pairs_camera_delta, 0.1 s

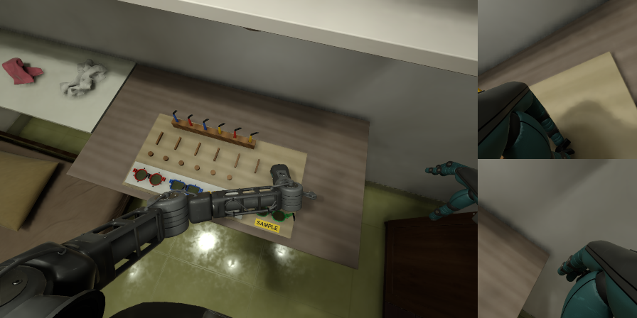R 477 82 483, 0 36 93, 30 -89 35, 96, tips 15 -12 123, 21 106 124, 4 106 125, -13 107 122. L 167 84 822, 0 36 93, 6 93 -36, 4, tips 15 -33 125, 16 -59 125, 6 -44 74, -10 -40 66. Base. Head 17 69. Camera 821, 0 -36 -93

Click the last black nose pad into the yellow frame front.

R: thumb thumb_x=+0 thumb_y=+0 thumb_z=+0 | L: position x=+0 y=+0 z=+0 rotation rx=+0.0 ry=+0.0 rz=+0.0 grip=-4 thumb thumb_x=+0 thumb_y=-6 thumb_z=-1 index index_x=+0 index_y=+5 index_z=+0 middle middle_x=+0 middle_y=+0 middle_z=-1 ring ring_x=+0 ring_y=+0 ring_z=+0
